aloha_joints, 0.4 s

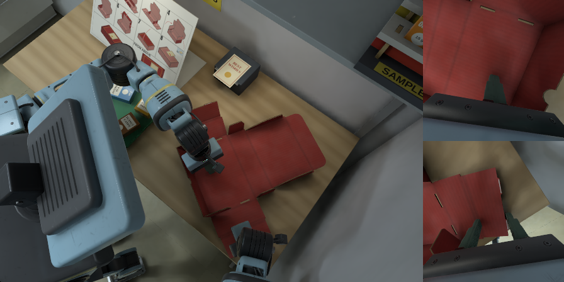R joints 142 52 -112 106 103 -77 54, 509 -261 26, 1 8 -100, -6 -99 -8, 55. L joints 121 19 -88 97 83 -76 -8, 524 -17 17, 16 -25 -95, -99 -7 -15, 0. Torso joints 338. Base. Camera 379 -268 1003, 18 32 -93, 90 -43 3
[2.107, 0.331, -1.533, 1.700, 1.446, -1.318, -0.136, 0.00, 2.473, 0.901, -1.954, 1.852, 1.789, -1.343, 0.950, 0.50, 0.338, 0.000, 0.000, 0.000]

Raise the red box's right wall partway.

[2.092, 0.327, -1.541, 1.692, 1.439, -1.305, -0.137, 0.00, 2.511, 0.894, -1.915, 1.842, 1.881, -1.329, 0.943, 0.47, 0.337, 0.000, 0.000, 0.000]
